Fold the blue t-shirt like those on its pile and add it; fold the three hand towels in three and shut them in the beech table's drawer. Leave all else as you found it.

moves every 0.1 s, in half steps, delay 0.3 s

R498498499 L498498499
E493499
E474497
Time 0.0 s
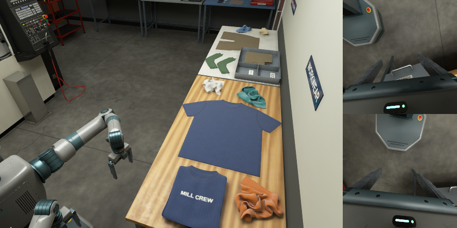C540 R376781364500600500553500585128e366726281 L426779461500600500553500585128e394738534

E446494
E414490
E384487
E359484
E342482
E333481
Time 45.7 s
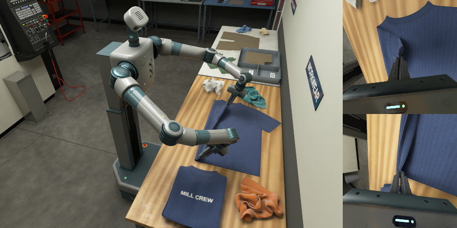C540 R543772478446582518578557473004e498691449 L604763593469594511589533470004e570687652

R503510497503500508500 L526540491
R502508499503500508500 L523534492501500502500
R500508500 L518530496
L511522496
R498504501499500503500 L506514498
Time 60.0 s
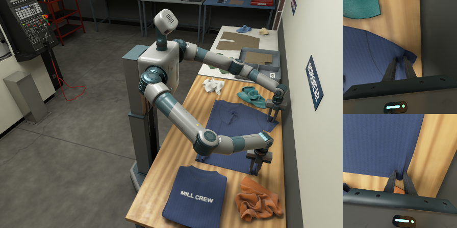C540 R618780454500600500595500468024e538690431 L680779567500600500595500468026e612692615

R489504504 L487506505
R489506504500500500495 L487506505501500502494
R487504505 L487506505
R489506504500500500496 L487506505501500502497
R489506504
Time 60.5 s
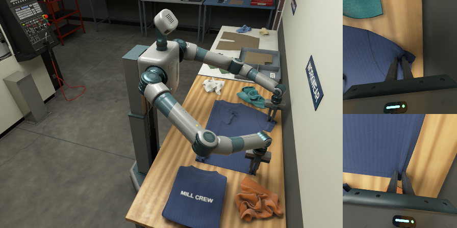C540 R616780455501600500595499468011e537690430 L679779567501600500595499468009e612692619

L489506504
R492504503
hold
R494506502501500502490
hold
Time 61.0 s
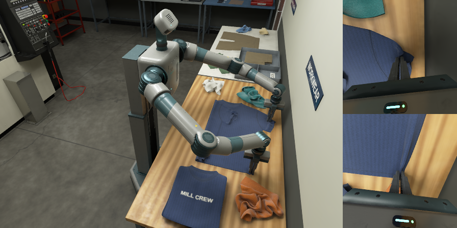C540 R615780455501600500595499468005e536690429 L677779568500600500595500468004e612692620

hold
R494504502
hold
hold
R496506501
hold
R496504501
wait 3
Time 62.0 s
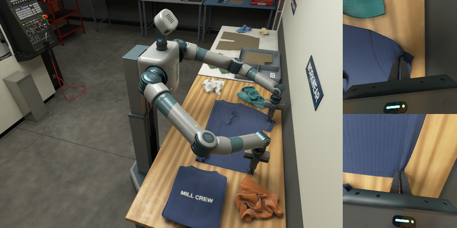C540 R615780455500600500595500468004e536690430 L677779568500600500595500468004e612692621

R496506501
hold
R496504501
hold
hold
hold
R496506501
hold
R496504501
hold
hold
hold
R496506501
hold
R496504501
hold
hold
hold
R496506501
hold
R496504501
hold
hold
hold
R496506501
hold
R496504501
hold
hold
hold
R496506501
hold
R496504501
hold
hold
hold
R496506501
hold
R496504501
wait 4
R494504502 L493502505500500500500
R494502502 L489498506
R492498503499500498500 L484490508
R491496503 L477480508500500500500
R489492504499500496500 L470468511499500498500
R487486505498500494500 L464458513
R484482503498500494500 L460456514499500496500
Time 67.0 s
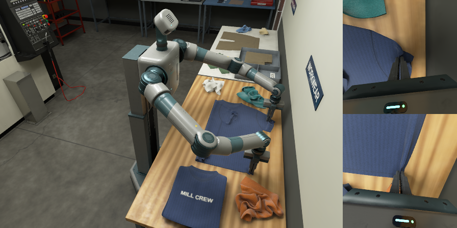C540 R615779455501600500595499468004e536690429 L676779568500600500595500468004e612692623

R484482503498500494500 L459454515
R482482504498500494500 L457456515499500498500
R483482506498500494500 L457456515497500499500
R483482506498502494500 L455456516497500499500
R483482506500502494500 L455456516499498498500
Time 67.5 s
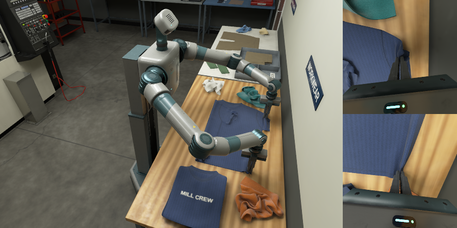C540 R612777456504600499595496468004e532689426 L670772571503600499595497467004e612690635

R481482507497500492500 L455454516499498496500
R480482505496500489500 L454454514498500494500
R479482507495500487500 L452450515498500494500e493480545
R477480508495500487500 L453450517497500492500e493476545
R475480509495500487500 L451450517497500492500
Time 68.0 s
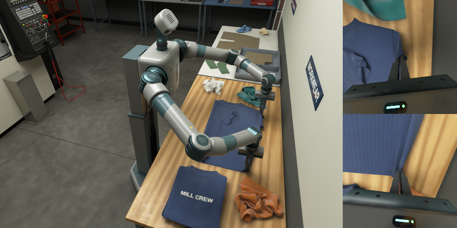C540 R609774457508600497594491468004e528688423 L661763574505600498595495468004e611687646

R475480509495500485500 L451452517497500492500
R474480509495500485500 L448456516498500494500
R474482509497500484500 L450460515498500494500
R475486507497500484500 L448468516498500494500
R477490508495500485500 L451478517497500492500
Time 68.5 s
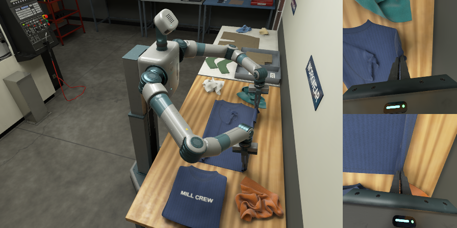C540 R604770459519598493593479468004e520687417 L650752577512599496594488468004e608682659

R477494508495500485500 L449490518495500493500
R477496508495500485500 L449502518495500491500
R477500506495500487500 L447510519497500491500
R477504508495500487500 L445518517496500489500
R479506507495500487500 L445524517496500489500
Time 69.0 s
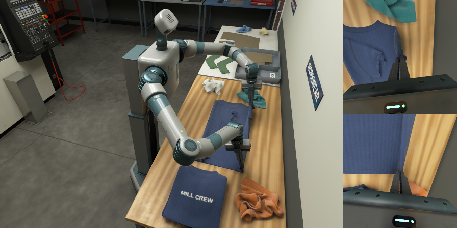C540 R600767460529595490590469469004e515687415 L641747580517598495593482469004e606680666

R479506507495500485500 L447530519496500489500
R479508507495500485500 L449534518496500489500
R481508507495500485500 L449534518496500489500
R481508507495500487500 L450534515496502489500
R483508506495500487500 L453534517497500491500
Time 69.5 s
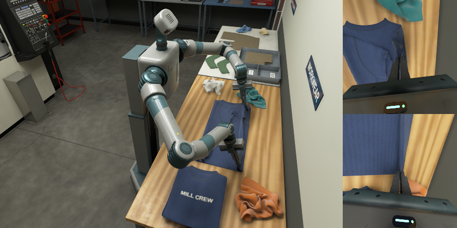C540 R596768461538591487587460470004e509690413 L630751584525597492592474469004e601684674

R485508505496500489500 L456534513497500492500
R485510505497500491500 L458534513497500492500
R487510505497500492500 L459536515
R487512505498500494500 L460536514498500494500e484518514
R489512504498500494500 L460538514498500494500
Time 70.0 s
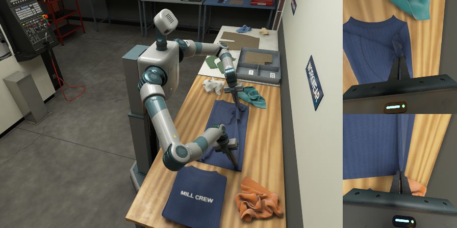C540 R592770463547587484582450472004e504693413 L620758587532594489589466470004e595689679

R489512504498500494500 L464540511498500494500
R489514504498500494500 L464542511498500494500
R491514503498500494500 L468540511498500494500
R492512501498500494500 L472536510498500494500
R494510500498500494500 L477530508
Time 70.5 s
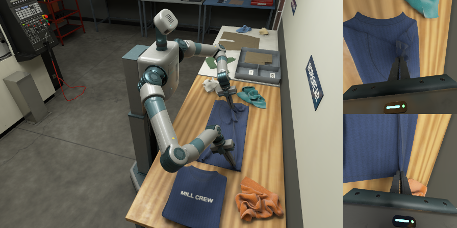C540 R590773463551584483580446473004e501696413 L612766590536592488588462471004e591694683

R496506499 L483522506
R498504501 L489514504499500498500
hold
L496502501
hold
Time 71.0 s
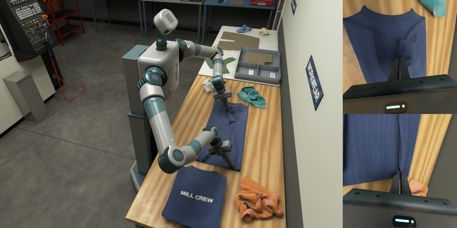C540 R589776464554582482578443474004e499699413 L607774592539591487586459471004e588699684

hold
hold
R498498501501500502510 L498498501500500500503
R498498501501500504505 L498498501501500502504
R498498501503500508500e512486498 L498498501502500506500
R498500501504500511500e516482497 L498498501503500509505
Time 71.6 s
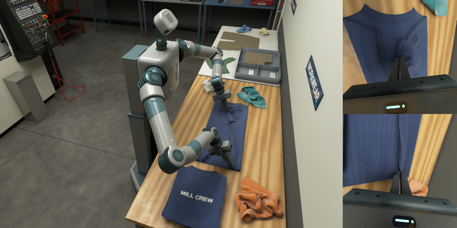C540 R589776464554582482578443474009e499699413 L606775592540591486586458471005e587699684

R498498501506500517503 L497498499505500513500
R496500501508500523507 L496500499506500517505
R496498501509500525500 L496500501507500519500
R494500502509500526504 L494500502507500521504
R494498502509500526500 L492500503507500519500
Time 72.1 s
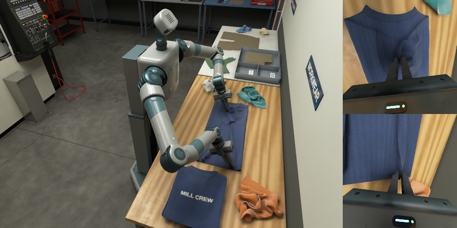C540 R588776464548586484582450472015e502697413 L606775592534593488588464470017e588698684

R492500503509500526504 L492498501507500519505
R492500503509500525500 L490500501506500517500
R491502503509500525504 L492500503506500517504
R491502503509500525500 L491502503506500517500
R491502503509500525504 L491502503506500517505
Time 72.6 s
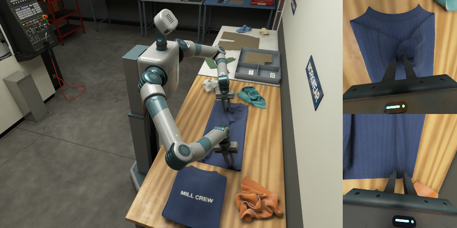C540 R588777464530595490590468469023e507692413 L605775592521598493592478469026e591696681

R491502503508500523500 L487504505505500515500
R491502503508500523500 L487502505505500515500
R489502504507500519500 L487502505505500513500
R489500504505500515500 L487502505503500509500
R487500505504500511500 L483502506503500508500
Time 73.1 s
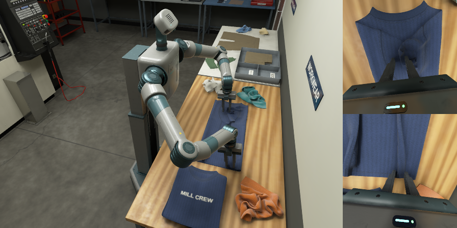C540 R586778465512599496594488468031e513690415 L603776593508600498594492468035e594695678

R485500505 L477502508
R479500507502500506500 L474502509
R475500509 L472502510501500502500
R471500508501500504500 L469502509
R471500508501500504500e497496497 L467500509501500504500
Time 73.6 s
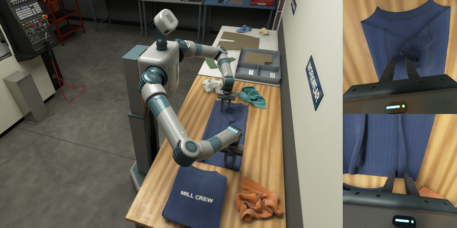C540 R584778465504600499595496468031e515690416 L600777594502600499595497468035e594695678

R471500508501500504500 L467500509e498498505
R474500509501500504500 L470500511e498496505
R475500509 L470498511
R475500509 L470498511
R475500509 L470498511
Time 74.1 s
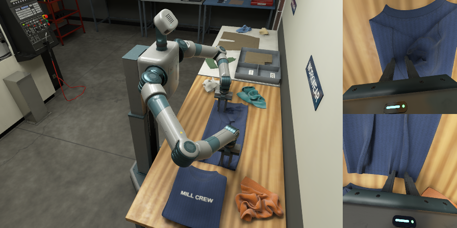C540 R578778467501600500595499468031e513689415 L594777596501600500595499468035e593695680

R473500507 L471498508
R475500509 L475500507
R475500509500500500503 L477498506501500502503
R479498507 L481498507501500504500
R479494505500500500504 L487494505502500506500
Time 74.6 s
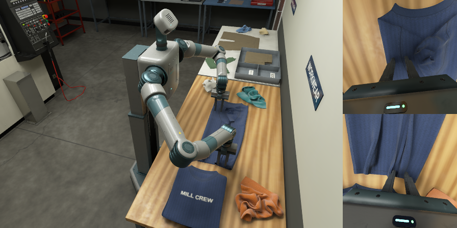C540 R574778469500600500595500468031e512689414 L588777598501600500595499468035e591696682

R480488505 L489488504503500508500
R481482507 L491480503503500509500
R483476506 L492474503504500511500
R483470506500500500504 L494472502504500511503
R483468506 L498470501503500509500
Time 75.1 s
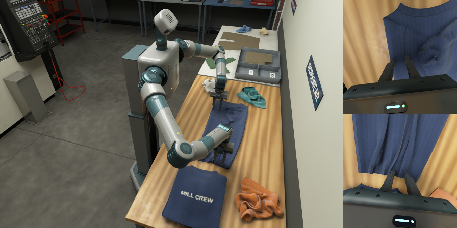C540 R569777470501600500595499468037e509689413 L585776599496600501595504468038e591695682

R483466506 L503470501
R482464509 L511468500
R482460509 L519466500
R482458510 L527464499
R485456512501500502503 L534462501500500500503
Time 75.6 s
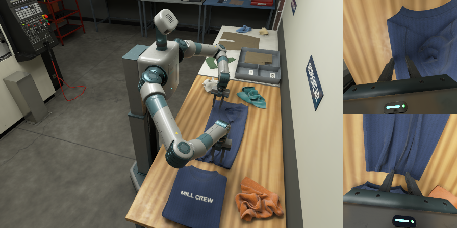C540 R566771471501600500595499468041e508687412 L585770599491600503594510468041e593693681

R485460512 L534464501
R488464508 L532468499
R489474506 L523476500
R493482505 L515484499
R494490502
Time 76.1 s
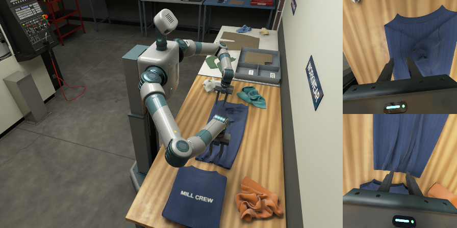C540 R563763473500600500595500468044e507684411 L591763599491599503594510468044e594688681

hold
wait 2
L498498501
R498498501
R496498501499496498500 L502498499500498500500
R494498502499492498500 L504498499500494500497
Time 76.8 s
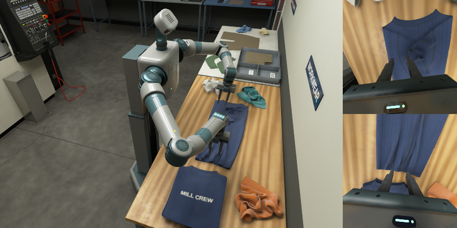C540 R562760474500600500595500468044e507682410 L594761599491599503594510468044e595686681

R492498503500486500500 L511498496502486499500
R489500506500480500500 L515498495502478499496
R486500507500472500500 L522498490502470499500
R482500509500466500500 L526500489501464497497
R480500509500460500500e502492499 L530500487503460497500
R478500510500458500500 L532500489503458497497
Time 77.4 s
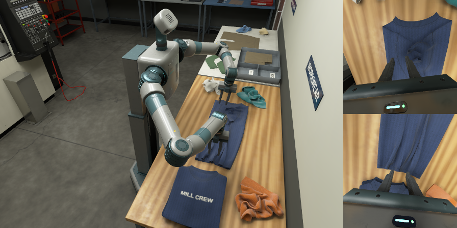C540 R561760475500600500598500478044e506682410 L597761598490599503597510479039e596687680

R478500510500458500500 L534498488503456497500
R478500510500458500500 L531498487503456497497e511498483
R479502512500458500500 L530500487503456497500
R479502512500456500500 L530500487503456497497
R479502512500456500500 L530502489503456497500
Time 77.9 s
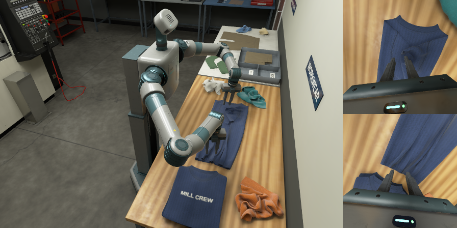C540 R557760476500600500600500505044e506681410 L603761596491600503599509506030e597688678

R476500511500456500500 L528502490503456497497
R476500511500458500500 L526502491503458497500
R478500510500458500500 L526500489503458497497
R479500512500458500500 L526500489503456497500
R478500510500458500500 L526500491503456497497
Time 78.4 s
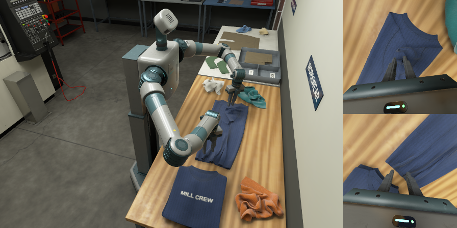C540 R553761479500600500593500536044e505681409 L610761593492600502592506538024e598688675

R478500510500458500500 L527502493501456497500
R478500510500458500500e504492501 L525502491502456499500
R479500512500458500500 L525504491504456499500
R479500512500458500500 L525506491504456501496
R478502510500456500500 L525514493507458502500
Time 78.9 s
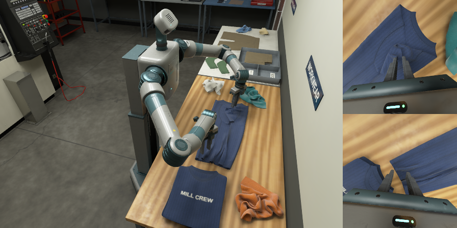C540 R548761481500600500576499565044e504680409 L616762591493600502574504568018e600690672

R478502510500456500500 L523520492506458504500
R478502510500458500500 L519530493506458504500e509514471
R478500510500460500500 L517534494506460504500
R482500509500464500500 L510538499506466504500
R484500508500470500500 L502536499505474502500
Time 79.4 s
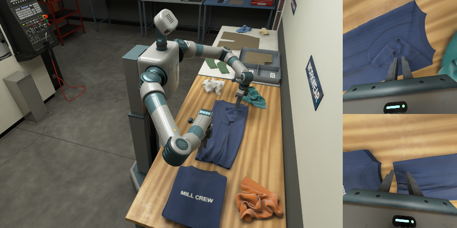C540 R545762483500600500554499584044e505680409 L621765589490599503552502586014e601692668

R487500507500478500500 L494532502503484501500
R491498505500486500500 L491524503
L489514504
R496498501 L489506504
L483502506
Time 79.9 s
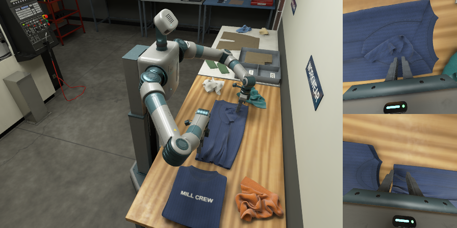C540 R541762484500600501534499594044e505679409 L622772589487599505533500594014e601695665

L475500507
L465502510
L460502512500500500497
L454504514
L451504517
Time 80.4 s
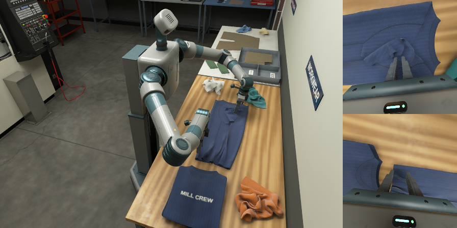C540 R541762484500600501532499595044e505679409 L618774590487599504532500595014e600697667

L449504518
L451504517
L450504515
L451504517
L448504516
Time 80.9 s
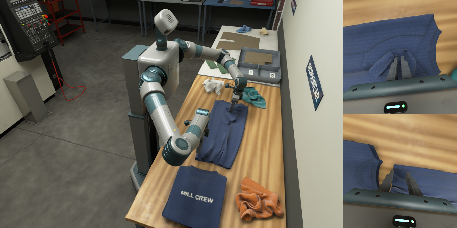C540 R541762484500600501532499595044e505679409 L610775593487599504532500595011e597698671

L448504516
L448502516e490498519
L448500516
L448498516
L448498516
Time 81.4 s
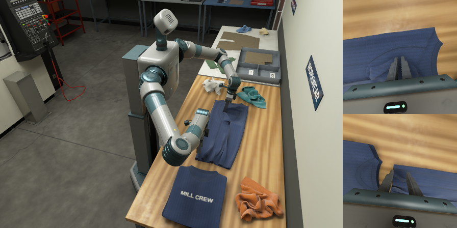C540 R541762484500600501532499595044e505679409 L600776596487599504532500595011e594699676

L453494517501500502500
L460486514501500504503
L470470511502500506500
L479458507502500506506
L491450503
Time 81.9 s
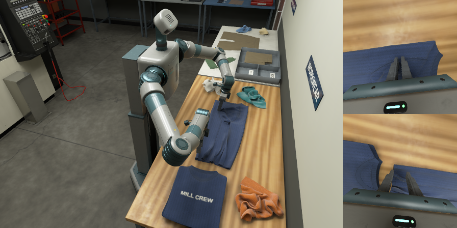C540 R541762484500600501532499595044e505679409 L589776600487599505532500595014e591698680

L499450498500500500505
L510452492499500498500
L516456490499500496504
L519462489
L521468488
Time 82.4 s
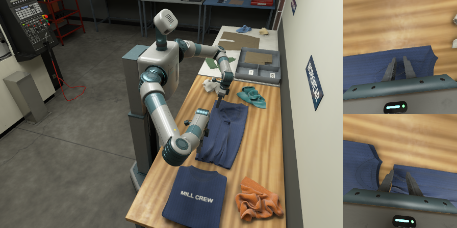C540 R541762484500600501532499595044e505679409 L587766600485599505532500595025e592695681

L518476491499500498500
L513484493
hold
L502496499
hold
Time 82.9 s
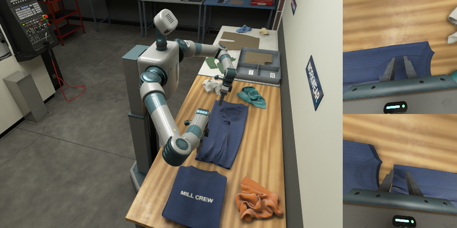C540 R541762484500600501532499595044e505679409 L591760598486599504532500595029e594692680

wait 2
R498502501 L502498493
R498504501 L505496483499500498503
R498510501 L513492466
R498516501 L523490450499502496504
R498520501 L534486429498502494500
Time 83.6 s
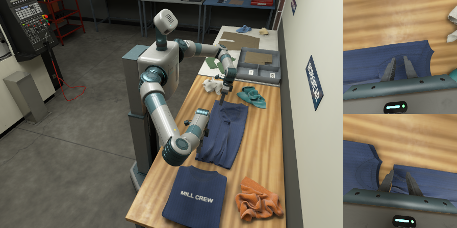C540 R541762484500600501532499595044e505679409 L592760597487599504532500595029e595692679

R498524501 L541484411497504492506
R498526501 L543484400497504492500e546504401
R497528499 L543486394497504492500e544502397
R497526499498500501500 L539488393497504492500e539500395
R498526501 L532488393497504492503
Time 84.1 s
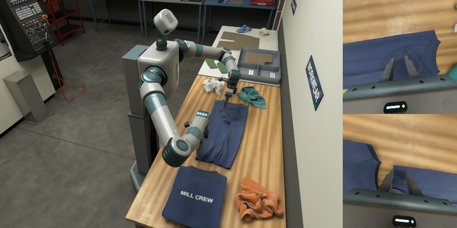C540 R541766484500600501532499595044e505682409 L598758584490599503534500594035e600694668

R499526503 L527490395497504492500
R498526501 L520492395497502491500
R498524501 L514494395497502491500
R498520501 L504494397495504491500
R498514501 L494496400495504493500
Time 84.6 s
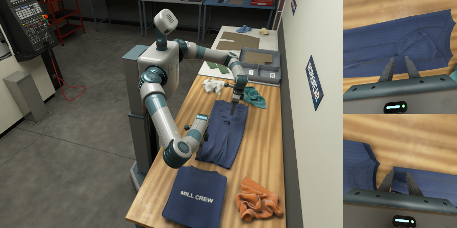C540 R541773484499600500532500595044e505686410 L607756559495600502537500593038e609694642

R498510501500500500497 L489496402496504495503
L482498400499504496500
L477500398499504498500
L473502395499506498500e494500392
Re506494500 L471504394e490498393
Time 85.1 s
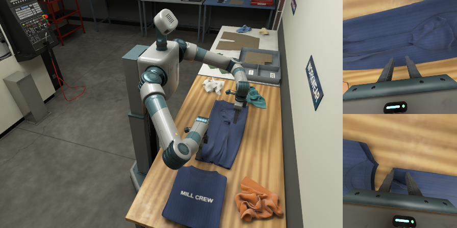C540 R541776484500600500532500595041e505687411 L606755540499600501539500592041e611695626

R499498503 L470506392497506499500
L468508391
L468510391497504499500
L468512391497504499500
L468514392499506498500
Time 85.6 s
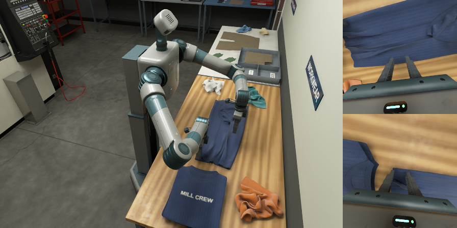C540 R541777484500600500532500595041e505687411 L601756517500600501542499591041e610695603

L467516395
L467518399499506498500
L468518403e450496405
L470520409497506499500e450492412
L472524414
